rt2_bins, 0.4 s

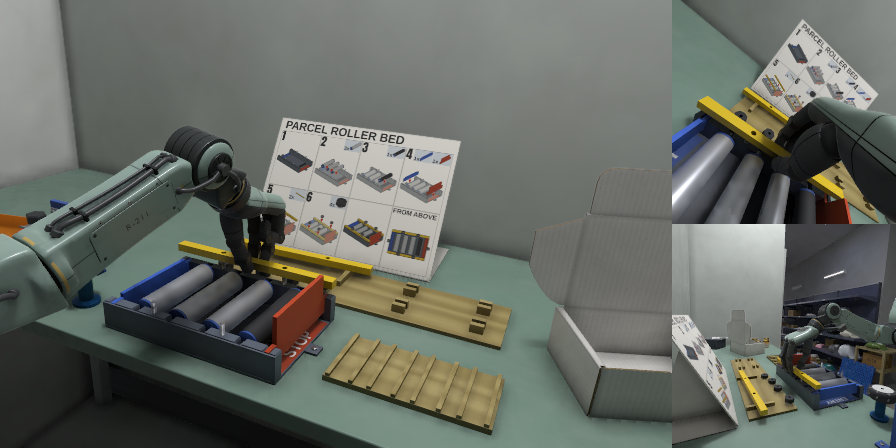R 667 -6 899, 16 0 -99, 98 12 15, 13, tips 20 40 149, 30 72 150, 8 72 150, -14 52 68. Camera 15 -529 1283, 81 46 -35, 51 -86 6

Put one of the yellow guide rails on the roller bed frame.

0 128 128 126 128 128 128 255 128 128 128 128 128 128 128 128 128 128 128 128
